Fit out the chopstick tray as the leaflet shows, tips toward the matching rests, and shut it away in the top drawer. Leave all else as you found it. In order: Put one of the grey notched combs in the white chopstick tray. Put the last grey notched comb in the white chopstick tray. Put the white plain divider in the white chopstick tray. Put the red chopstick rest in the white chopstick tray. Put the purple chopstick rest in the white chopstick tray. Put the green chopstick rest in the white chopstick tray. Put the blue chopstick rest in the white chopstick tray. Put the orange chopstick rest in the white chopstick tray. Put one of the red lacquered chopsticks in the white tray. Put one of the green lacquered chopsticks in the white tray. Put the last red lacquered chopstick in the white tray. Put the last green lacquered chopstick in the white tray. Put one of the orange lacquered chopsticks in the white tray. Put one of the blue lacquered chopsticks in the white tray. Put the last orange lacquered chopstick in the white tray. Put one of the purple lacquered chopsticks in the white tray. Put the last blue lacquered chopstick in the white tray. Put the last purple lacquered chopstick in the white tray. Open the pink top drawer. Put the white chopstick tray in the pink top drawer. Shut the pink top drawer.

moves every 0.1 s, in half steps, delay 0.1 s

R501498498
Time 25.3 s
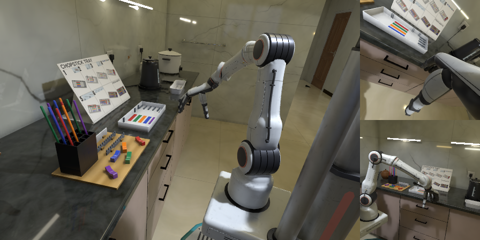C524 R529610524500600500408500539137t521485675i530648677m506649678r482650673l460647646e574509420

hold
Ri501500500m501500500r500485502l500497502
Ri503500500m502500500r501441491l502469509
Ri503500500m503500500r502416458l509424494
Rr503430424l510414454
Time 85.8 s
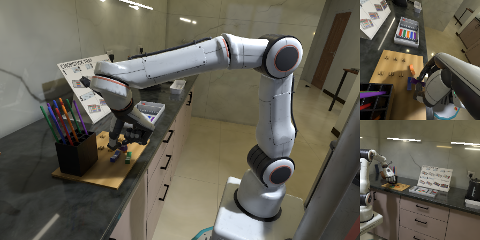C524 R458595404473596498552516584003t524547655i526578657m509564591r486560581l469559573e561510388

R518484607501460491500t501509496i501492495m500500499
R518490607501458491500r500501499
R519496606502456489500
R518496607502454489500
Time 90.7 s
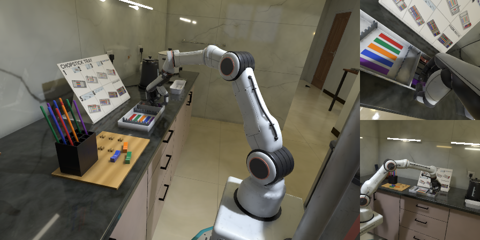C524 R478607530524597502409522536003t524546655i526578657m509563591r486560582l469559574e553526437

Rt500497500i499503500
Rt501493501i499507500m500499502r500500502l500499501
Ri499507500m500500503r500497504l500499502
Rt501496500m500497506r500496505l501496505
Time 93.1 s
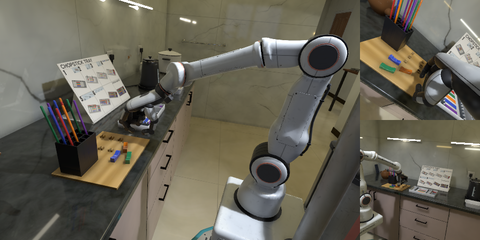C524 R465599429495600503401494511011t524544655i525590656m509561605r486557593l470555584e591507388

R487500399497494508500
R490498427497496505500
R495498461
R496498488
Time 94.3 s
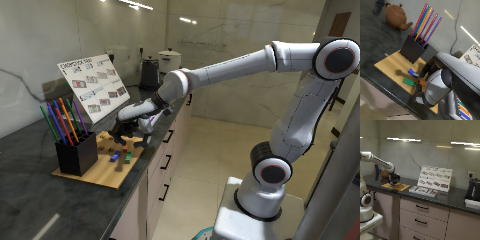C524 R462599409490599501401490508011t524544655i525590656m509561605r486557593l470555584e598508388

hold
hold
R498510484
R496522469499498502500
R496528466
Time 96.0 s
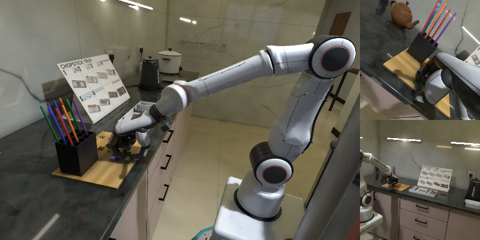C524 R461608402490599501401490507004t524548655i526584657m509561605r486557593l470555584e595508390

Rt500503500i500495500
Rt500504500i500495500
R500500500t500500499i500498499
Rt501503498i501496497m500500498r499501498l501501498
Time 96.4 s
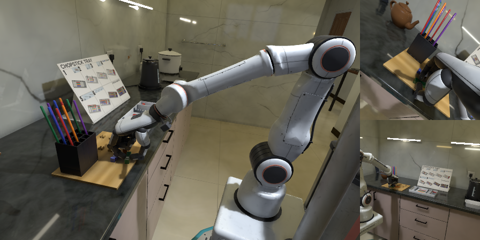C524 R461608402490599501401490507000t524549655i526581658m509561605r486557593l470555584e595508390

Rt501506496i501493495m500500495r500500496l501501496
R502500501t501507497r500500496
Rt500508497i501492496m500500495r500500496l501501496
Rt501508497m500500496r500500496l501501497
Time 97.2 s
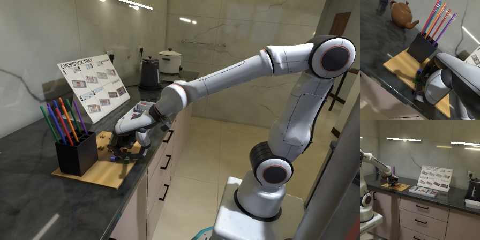C524 R461608402490599501401490507001t525549655i526581657m509562595r486558585l470557577e595508390

R499474504m500501496r499501497l500501497
R500452514
R500448543500502500500m500502498r500502498l500501498
R501456575499504502500
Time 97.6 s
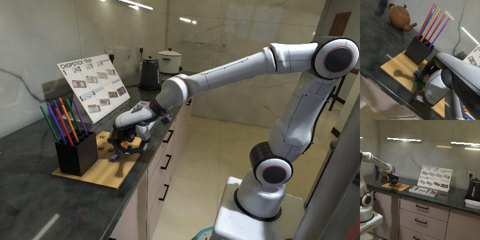C524 R461602404489599501401489507001t525549655i526580657m509563590r486559581l469559573e597508389

R500466595499504502500
R499472604502504501500
R499480607502506501500
R501484608502508501500
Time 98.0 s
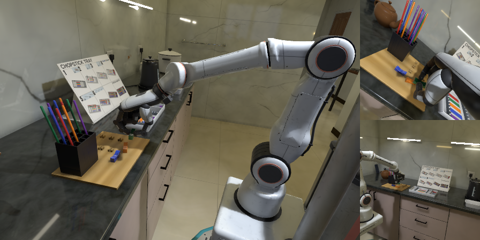C524 R461594425488599501401488510002t525549655i526580657m509564589r486560580l469560572e594508387

R501492608501508503500
R500496610502506504500
R501500608503506502500
R502500606502508501500
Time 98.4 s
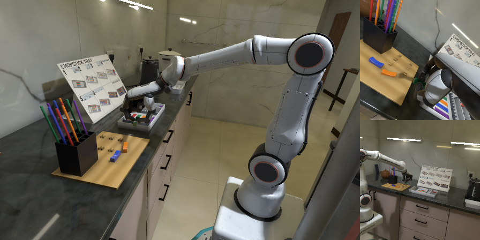C524 R460593449486599501402486515002t525549655i526580657m509564589r486560580l469560572e585507390

R501500608501508503500
R501500608502508504500
R500500605502508504500
R498498609502508504500
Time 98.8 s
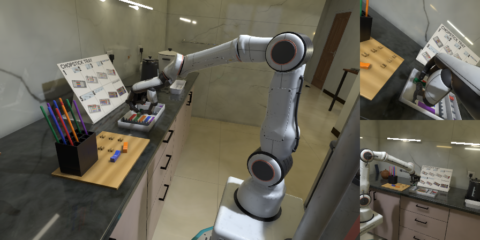C524 R460593473484599502403484520002t525549655i526580657m509564589r486560580l469560572e575508399

R500500605503508502500
R501500608503508502500
R500498605502508504500
R499498604502508504500
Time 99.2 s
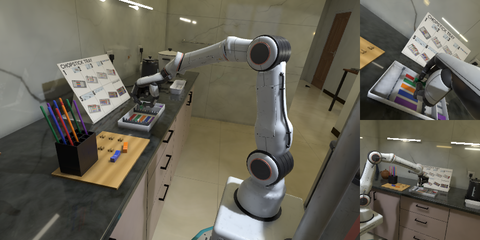C524 R460593497483599503405483525002t525549655i526580657m509564589r486560580l469560572e567511411

R500502603502508504500
R500510595502506504500
R500516584502504504500
R500520577503504502500
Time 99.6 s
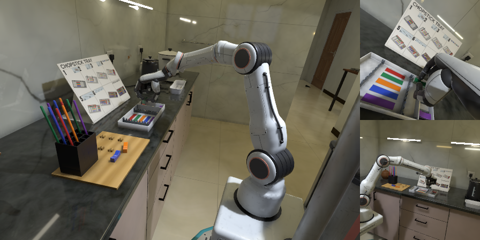C524 R459595519481598503406481529002t525549655i526580657m509564589r486560580l469560572e560517426

R501520565503504502500
R499518552503504502500
R499510528
hold
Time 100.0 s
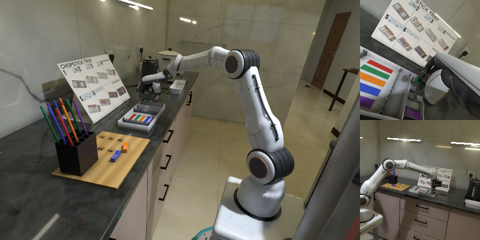C524 R459599532481598504407480531002t525549655i526580657m509564589r486560580l469560572e557524436

hold
R501496496
hold
hold
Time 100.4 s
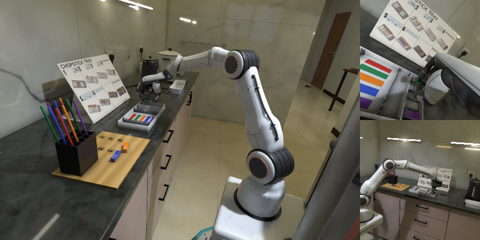C524 R459599533480598505407480531002t525549655i526580657m509564589r486560580l469560572e556524437

Rt500508496r500501499
R501496496
hold
hold
hold
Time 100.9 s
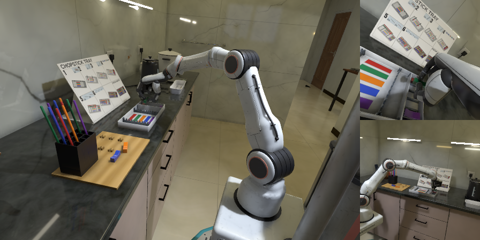C524 R459599532480598505407480531002t524549655i526580657m509564589r486561579l469560572e556524437

R502516497501500498500
R502534497
R501536496501500498500
R501526498
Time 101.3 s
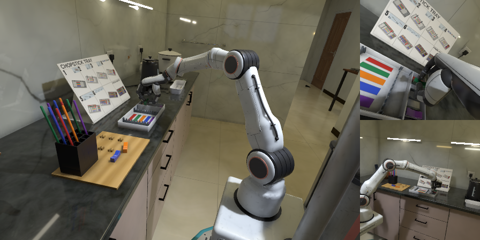C524 R459603532481598505407480531002t524549655i526580657m509564589r486561579l469560572e556524437

R501518498
R503516499
R501508498
hold
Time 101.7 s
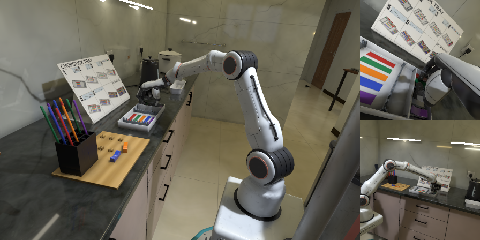C524 R459608532482598506407481531002t524549655i526580657m509564589r486561579l469560572e555525438

hold
Rt500506498i501494497
Rt500502499i500498499
Rt500499500i500501500
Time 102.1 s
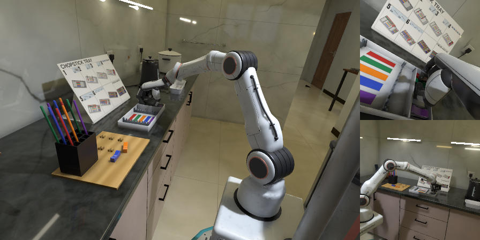C524 R459609532481598506407481531002t524549655i526580657m509564589r486561579l469560572e555525438

Rt500498500i500502500
Rt500497500
Rt500497500i499503500
Rt500496500i499505500
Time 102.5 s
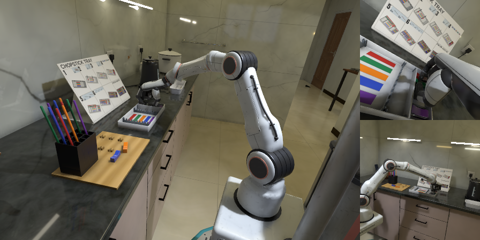C524 R459609532481598506407481531004t524547655i526582657m509564589r486561579l469560572e555525438

Rt500499500i499505500
Ri499504500
Ri499504501
R502494497t500499500i499506501m500499502r500499502l500499502
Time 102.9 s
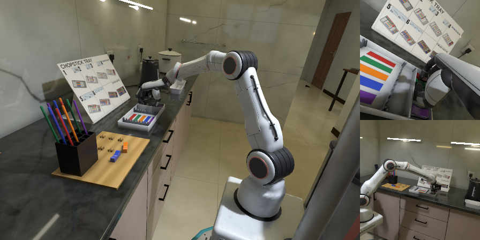C524 R459609532481598506407480531009t524545655i525586656m509564589r486561579l469560572e555525438

R501470491i499507501m500499508
R499444480m500499508r500497509l501497507
R497444443499500497500t501499500i500499499m500500509r500498506l501498504
R494468403496498495500m500500508l501498508
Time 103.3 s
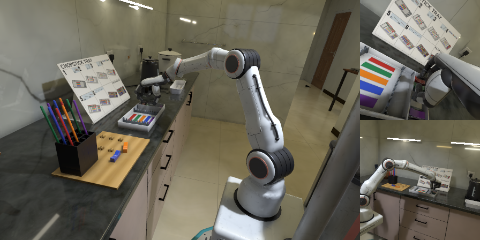C524 R459601529481598506407480531013t524544655i524593657m509562597r486558585l469557577e556523435

R491482379494494494500m500499507r500500503
R489488371491492492500m500500503l501499506
R490490369489494491500i500499500m500500502r500500503
R490492365489492491500r500500503
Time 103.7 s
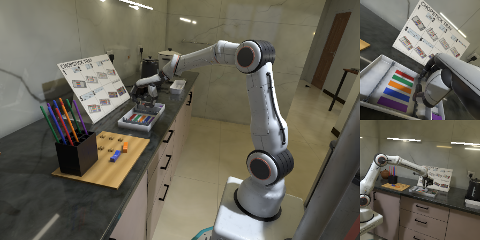C524 R457598503486599501405486528012t524543655i525591656m509562604r486558590l470555584e561515421

R489494366489492491500r500500503
R490496369488492490500r500500503
R489498366488490490500
R488498368488490490500
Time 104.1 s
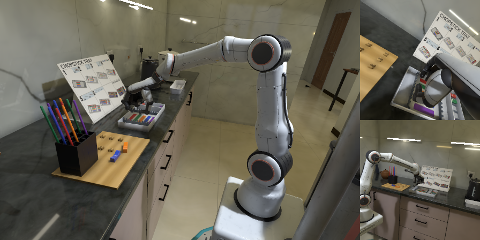C524 R455597474492600494403494524012t525543655i525590656m509562605r486558593l470555585e566510408

R489500371488492490500
R488500368487492491500
R489500366487492491500
R489502371489492491500
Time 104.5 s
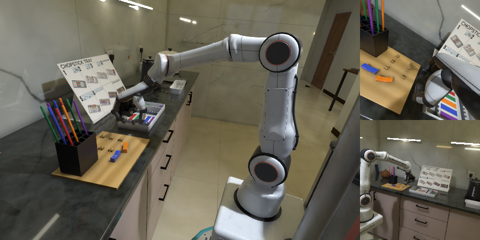C524 R453597445500599486402502519012t525543655i525590656m509562605r486558594l470555585e571508400

R491506372490492493500
R491510375490494493500
R493510393492496495500
R494510422
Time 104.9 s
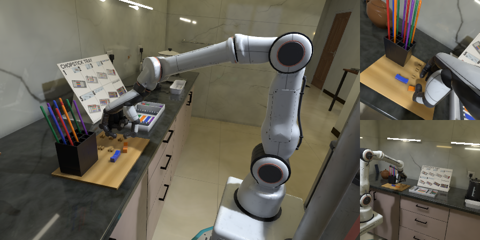C524 R451599417507598480401509514012t525543655i525590656m509562605r486558594l470555585e574508395

R497506460496498499500
R500500486
hold
hold
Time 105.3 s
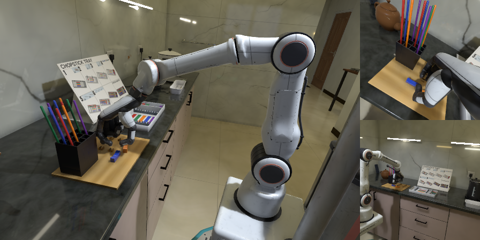C524 R450600409508597479401511512012t525543655i525590656m509562605r486558594l470555585e574507394

hold
hold
R502500504
hold
